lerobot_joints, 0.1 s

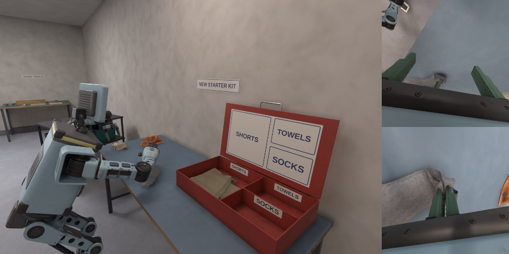R joints 100 16 -71 80 84 -66 53, 583 50 869, 8 59 -80, -8 81 58, 5. L joints 146 82 -92 124 112 -90 -17, 398 338 1033, 15 -28 -95, 88 47 1, 110. Torso joints 368. Base. Camera -1 -1330 1561, 57 78 -26, 81 -59 1
{"right_j1.pos": 100.3, "right_j2.pos": 16.4, "right_j3.pos": -70.9, "right_j4.pos": 80.0, "right_j5.pos": 83.9, "right_j6.pos": -65.6, "right_j7.pos": 53.4, "right_grip.pos": 4, "left_j1.pos": 146.2, "left_j2.pos": 82.4, "left_j3.pos": -92.4, "left_j4.pos": 124.2, "left_j5.pos": 111.9, "left_j6.pos": -89.5, "left_j7.pos": -16.9, "left_grip.pos": 100, "t1.pos": 367.6, "forward.pos": 0.0, "left.pos": 0.0, "turn_left.pos": 0.0}

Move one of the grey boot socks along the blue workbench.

{"right_j1.pos": 95.2, "right_j2.pos": 19.6, "right_j3.pos": -66.5, "right_j4.pos": 81.0, "right_j5.pos": 88.5, "right_j6.pos": -61.2, "right_j7.pos": 46.5, "right_grip.pos": 0, "left_j1.pos": 146.2, "left_j2.pos": 82.4, "left_j3.pos": -92.5, "left_j4.pos": 124.2, "left_j5.pos": 111.9, "left_j6.pos": -89.6, "left_j7.pos": -16.9, "left_grip.pos": 100, "t1.pos": 367.6, "forward.pos": 0.1, "left.pos": -0.1, "turn_left.pos": 0.0}
